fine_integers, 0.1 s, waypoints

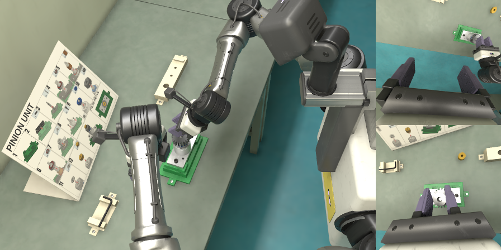R 466 -237 175, 63 -14 -77, -22 -98 -1, 28. L 492 6 399, 4 -8 -100, -29 -96 6, 94. Base. Camera 320 497 1285, 9 -55 -83, -100 -6 -6
46627,-23671,17503,28716,-3263,10424,2836,49159,625,39875,30391,-4437,807,9400,0,0,0

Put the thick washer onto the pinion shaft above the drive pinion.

46504,-23649,16387,28643,-3413,10416,2465,49098,576,39837,30391,-4436,808,9400,-3,-8,2
